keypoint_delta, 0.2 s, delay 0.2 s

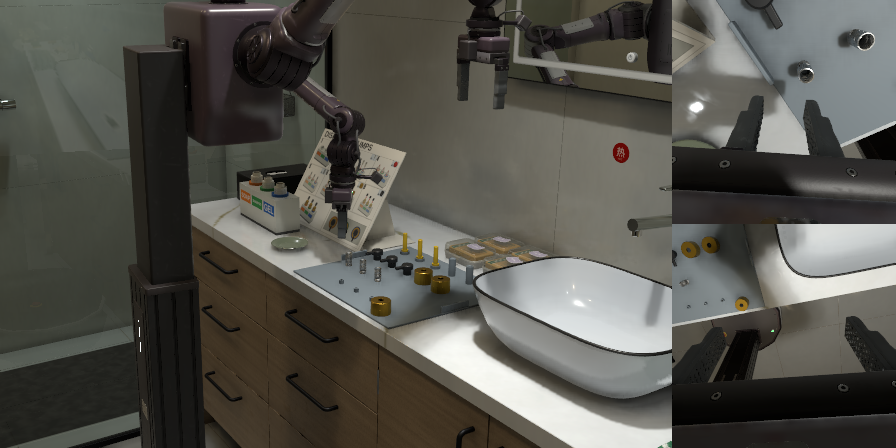R 284 247 1657, 0 100 0, 44 0 -90, 110. L 18 654 2083, 0 100 0, -8 0 -100, 36. Base. Camera 746, 0 29 96, 100 0 0

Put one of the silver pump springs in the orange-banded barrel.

R500501499 L513507476501500501501500501 B500500500
